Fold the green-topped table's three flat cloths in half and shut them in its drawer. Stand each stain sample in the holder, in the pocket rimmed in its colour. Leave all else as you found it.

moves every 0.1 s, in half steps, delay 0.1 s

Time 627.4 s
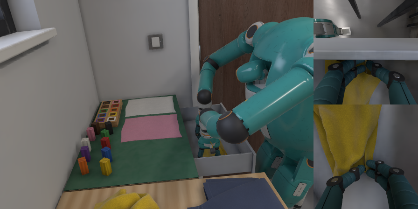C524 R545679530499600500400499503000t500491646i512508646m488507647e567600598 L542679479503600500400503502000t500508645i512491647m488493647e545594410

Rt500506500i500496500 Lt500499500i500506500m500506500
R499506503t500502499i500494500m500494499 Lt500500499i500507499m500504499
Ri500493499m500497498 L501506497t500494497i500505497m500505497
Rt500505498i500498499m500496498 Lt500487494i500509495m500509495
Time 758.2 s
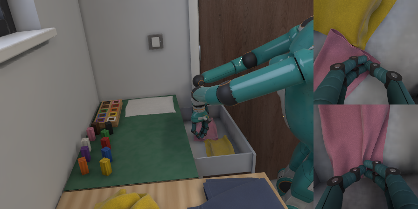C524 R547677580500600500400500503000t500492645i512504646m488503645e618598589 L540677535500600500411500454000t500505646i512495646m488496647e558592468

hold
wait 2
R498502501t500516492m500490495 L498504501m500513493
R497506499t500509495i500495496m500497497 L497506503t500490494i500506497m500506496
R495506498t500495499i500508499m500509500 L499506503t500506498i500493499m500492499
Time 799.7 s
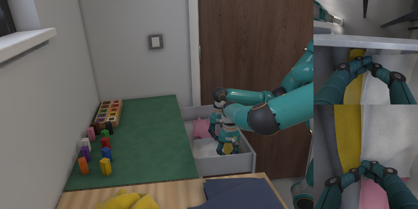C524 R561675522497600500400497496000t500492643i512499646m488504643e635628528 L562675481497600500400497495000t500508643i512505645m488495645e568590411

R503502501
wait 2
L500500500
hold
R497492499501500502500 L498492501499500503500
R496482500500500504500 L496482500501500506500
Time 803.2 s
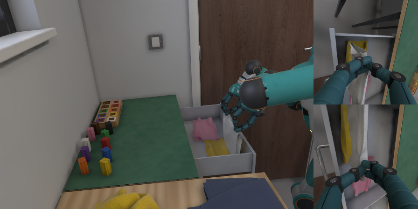C524 R570639523450587498413450496000t500492643i512499646m488504643e655636530 L572639482450587498413450497000t500508643i512505645m488495645e564574420

hold
hold
hold
hold
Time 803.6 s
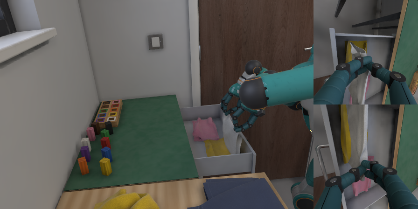C524 R570639523450587498413450496000t500492643i512499646m488504643e655636530 L572639482450587498413450497000t500508643i512505645m488495645e564574420

hold
hold
R500502500
R498508501499500498500 L500508500
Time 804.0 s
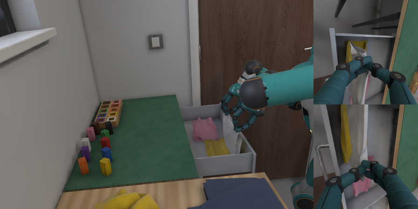C524 R570639523450587498413450496000t500492643i512499646m488504643e655636530 L572639482450587498413450497000t500508643i512505645m488495645e564574420

R498516501500500496500 L500516500501500497500
R496526502499500494500 L496526500502500495500
R490534502499500494500 L488532498501500493500
R478536500501500493500 L478534499501500491500
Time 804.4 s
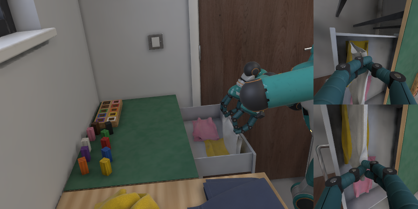C524 R570642523453588498412453496000t500492643i512499646m488504643e656636530 L572642482452588498412452496000t500508643i512505645m488495645e564575419

R469532498501500493500 L469530498501500491500
R464528498499500494500 L464530498501500493500
R462528499499500494500 L462530499501500493500
R465528500501500493500 L462530499499500494500m500510496e497500488
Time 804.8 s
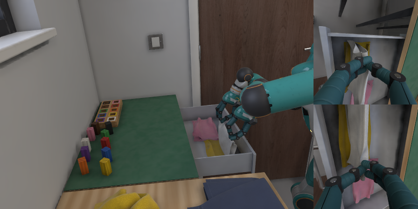C524 R564650523457590498410457496000t500492643i512499646m488504643e652635530 L566649481457590499410457496000t500508643i512505645m488495645e564578415

R465530500501500493500 L464530498499500494500
R465532500499500494500 L467530499501500493500
R465532500499500494500 L467530499501500493500
R467532499499500494500 L464532498501500493500
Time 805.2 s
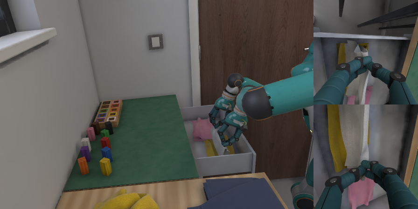C524 R556656522463593498407462496000t500492643i512499646m488504643e645633530 L558656481462592498408462496000t500508643i512505645m488495645e564579413

R467530499501500493500 L465532500501500493500
R468532501501502493500 L467532499501500493500
R467532499499502494500 L467532499501500493500
R467532499499500494500 L467532499499500494500
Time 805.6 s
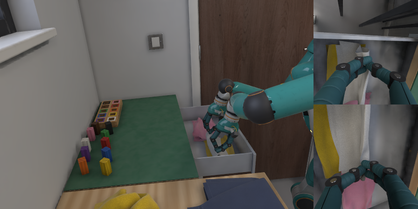C524 R550662522467594499406467496000t500492643i512499646m488504643e639630529 L552662481466594499406466495000t500508643i512505645m488495645e565581411

R467530499499500494500 L467532499499500494500
R468532501499500494500 L467532499501500493500
R468532501502500495500 L466532497501500493500
R470530500500500496500 L471530497
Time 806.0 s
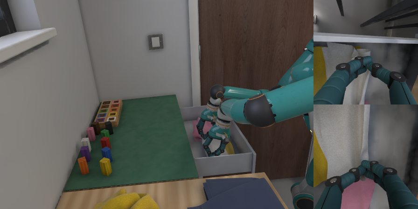C524 R543670522472596498404472496000t500492643i512499646m488504643e631626528 L545669480471596499404471495000t500508643i512505645m488495645e566585412

R476528499500500496500 L476528499501502497500
R483520501 L482520499
R489512500 L488514498499500498500
R496506500
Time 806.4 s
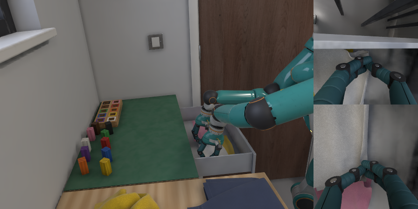C524 R537676522476597499403476496000t500492643i512499646m488504643e625622528 L539676480475597500403475496000t500508643i512505645m488495645e567587414

L498502501
hold
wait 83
R498500501t500509496i500490495m500497499 L500498500t500490495i500506496m500508496
R498498501t500502499i500501498m500503501 Lt500498498i500495499m500500498
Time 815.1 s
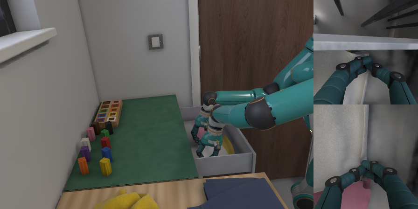C524 R536677522476597499403476496000t500492643i512499646m488504643e625622527 L538677480475597499403475496000t500508643i512505645m488495645e567588415

R500496500499500498500t500492501i500514500m500511502 L500498500501500497500t500508502i500483502m500490501
R502496499500500496500t500488503i500519501m500514503 L502498499500500496500t500513502i500478502m500486501
R502498499500500496500t500487503i500519501 L502498499500500496500t500513503m500487502
R502498499500500496500t500493501i500511500 L503498501500500496500t500507501i500489501m500493501
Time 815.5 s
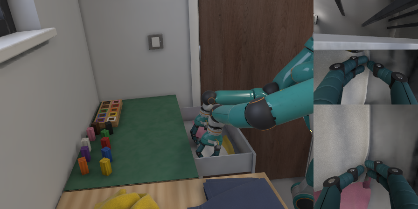C524 R536677522477597499403477496008t500486644i512509646m488513645e624621527 L538677480477597499403477496007t500514644i512492646m488488646e567588414

Rt500498500i500504500 L503498501
R502498499 L503498501
R503498501 L502498499
hold
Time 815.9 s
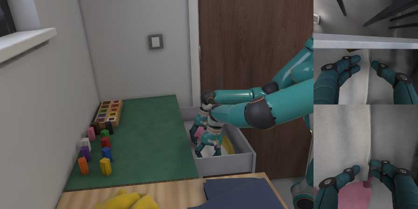C524 R537676522479598499402479496023t500479645i512520646m488518647e623620527 L539676480479598499402479496022t500520645i512481646m488481646e567587414

hold
hold
R500494500 L501492502
R502484499 L503484501
R504472500 L505474502
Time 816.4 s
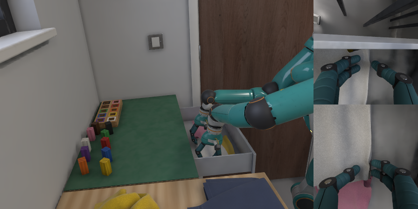C524 R537676522479598499402479496022t500480646i512520646m488519647e623621528 L539675480479598499402479496022t500520645i512481647m488481646e567587414

R510466502 L510466502
R516456506501500502500 L514454507
R522448510500500504500 L520448511
R526446515500500504500 L528446514499500503500
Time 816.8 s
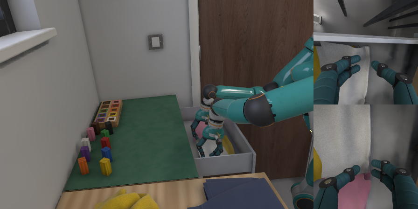C524 R538670522479598499402479496022t500480646i512520646m488519647e625622529 L540669480479598499402479496022t500520645i512481647m488481646e565583413

R529448518500500504500 L528446514e492468506
R528450521501500506500 L528448514499500503500e492468508
R528450521499500509500 L526450515499502503500e492470508
R527454523499498509500 L523454514499504503500
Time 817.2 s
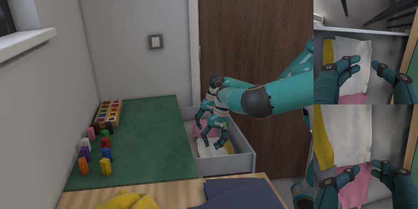C524 R545656526474596499404474496022t500480646i512520646m488519647e630625532 L546656484477597499403477496022t500520645i512481647m488481646e563577413

R526458526498498512500 L519456514498506505500
R522466526498500512500 L514464512498506505500
R518472521499500509500 L512474508497506503500
R513480514500500504500 L507482506498504501500
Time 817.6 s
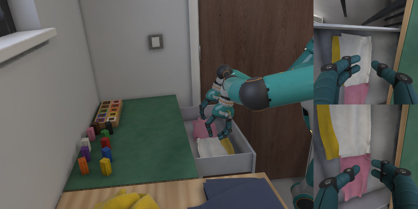C524 R549648531467594498406467495022t500480646i512520646m488519647e635627535 L550648486474596499404474499022t500520645i512481647m488481646e562572415

R508488509 L504488505
R504496505501500502500 L503494501500502500500
hold
L500500500
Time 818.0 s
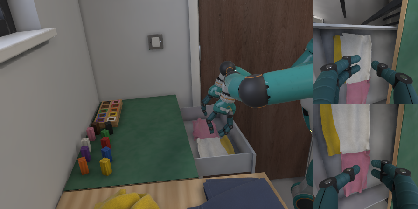C524 R552644534463593498407463496022t500480646i512520647m488519647e637628537 L551644487473596499404473502022t500520645i512481647m488481646e562570416

hold
R500500500 L498500501
R507500506500500504500 L497492493498504501500
R519500514499500509500e530516498 L492480482496510502500
R532500523498500516500 L489464468493516505500
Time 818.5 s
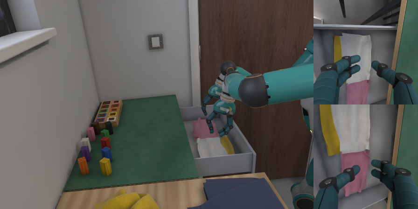C524 R552644534462592498408462495022t500480646i512520646m488519647e638629537 L551644487473596499404473504022t500520645i512481647m488481646e562570415

R540500529498500520500 L485452461492522506500
R548500536499502524500 L482448453490526507500
R552500536499500524500 L479450450490526507500
R552502536500500526500 L478456444487524505500
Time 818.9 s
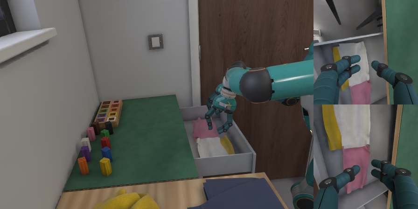C524 R560644540449586498414449496022t500480646i512520646m488519647e652634538 L548634479468595498407469520022t500520645i512481647m488481646e560562407

R550502535498500527500 L479464440484524503500
R550504535498500525500 L478474438483524501500
R552508535498500527500 L475482437481522502500
R553516532498500527500 L476486434481522502500e508470457
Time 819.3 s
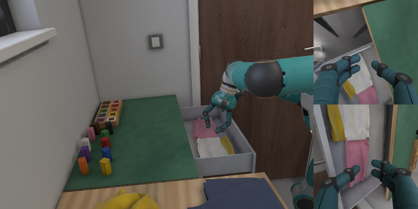C524 R571644548434575497425434497022t500480646i512520646m488519647e673638538 L543626466465594495413470540022t500520645i512481647m488481646e560554397

R554522529498500527500 L476486432479522502500
R553524528500500526500 L476484432479522502500
R555530527499500524500e593486474 L478488433480522500500
R548534525498500525500 L476484434481522502500
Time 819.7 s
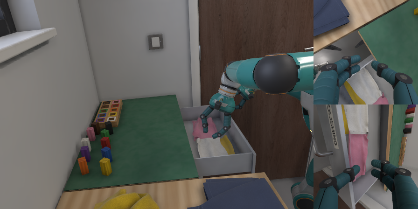C524 R582648555420561497440420497022t500480645i512520646m488519647e695637534 L538623452462592487422476558022t500520645i512481647m488481646e562549387

R541540520499500524500 L476484432479522502500
R530548515500500522500 L476484432479522502500
R521558508500500520500 L476486432481522502500
R509564505498500516500 L476486434481522502500e521476458
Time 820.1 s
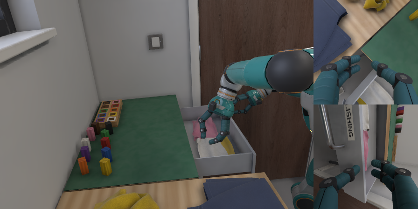C524 R590654559412548496452412498022t500480646i512520646m488519647e710633531 L534620439459589481432484571022t500520645i512481647m488481646e566545378

R502566504499500513500e505494517 L476486434481522502500
R494564502500500511500 L479486440481520502500
R491558499501500506500 L483492444483516501500
R489540500500500504500 L487490458487512501500
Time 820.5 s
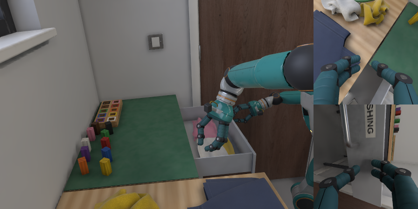C524 R591669560407537496463407499022t500480646i512520646m488519647e713631535 L528617423455586476446495584022t500520645i512481647m488481646e570541369

R491524499 L491494473494508501500
R496512500 L495496489496504500500
hold
L501500502500500500500
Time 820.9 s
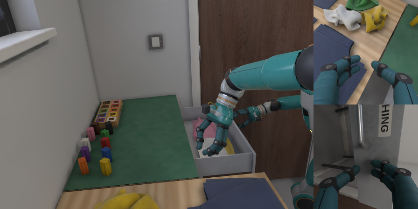C524 R589675560406535496465406499022t500480645i512520646m488519647e710632535 L526615416453584473452500588022t500520645i512481647m488481646e573539365

hold
hold
hold
R496500500
R489500500
